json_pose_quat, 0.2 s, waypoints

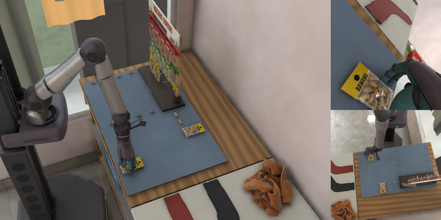R 399 -185 35, -20 -5 -98, 24 -97 0, 57, tips 15 9 125, 24 81 125, 6 82 126, -10 40 66, -22 39 59. Base. Camera 360 -1272 1501, 14 69 -72, 98 -18 1
{"arm": {"position": [0.399, -0.185, 0.035], "rotation": [0.013, 0.987, 0.121, -0.101], "gripper": 0.057, "thumb": [0.015, 0.009, 0.125], "index": [0.024, 0.081, 0.125], "middle": [0.006, 0.082, 0.126], "ring": [-0.010, 0.040, 0.066], "little": [-0.022, 0.039, 0.059]}, "base": [0.000, 0.000, 0.000]}

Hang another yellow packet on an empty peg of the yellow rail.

{"arm": {"position": [0.399, -0.184, 0.032], "rotation": [0.013, 0.988, 0.121, -0.100], "gripper": 0.049, "thumb": [0.015, 0.013, 0.125], "index": [0.024, 0.076, 0.125], "middle": [0.006, 0.076, 0.126], "ring": [-0.010, 0.039, 0.065], "little": [-0.021, 0.039, 0.059]}}
